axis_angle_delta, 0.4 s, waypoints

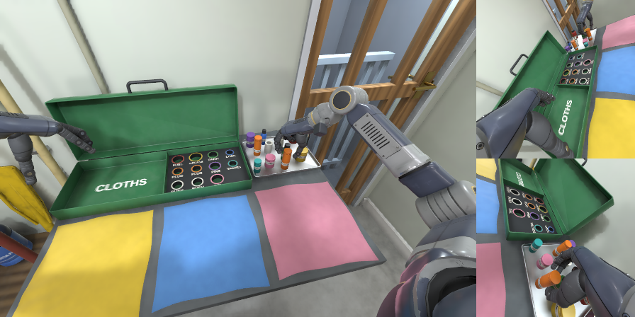R 570 -283 75, 0 0 -100, 71 70 0, 35, tips 15 22 124, 24 73 125, 6 71 125, -10 40 66, -22 39 60. L 502 296 202, -1 0 -100, -71 71 0, 96, tips 15 12 123, 21 -106 124, 4 -106 125, -13 -107 122, -28 -104 102. Base. Head -12 42. Camera 116 -17 499, 72 -15 -67, -21 -98 0

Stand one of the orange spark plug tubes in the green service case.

right position: 0.0 0.0 0.0; gripper: 2.3; thumb: 0.0 0.7 0.0; index: 0.0 -0.7 0.0; middle: 0.0 -0.7 0.0; ring: 0.0 0.0 0.0; little: 0.0 0.0 0.0
left position: 0.0 0.0 0.0
base: 0.0 0.0 0.0
head: -0.1 0.1
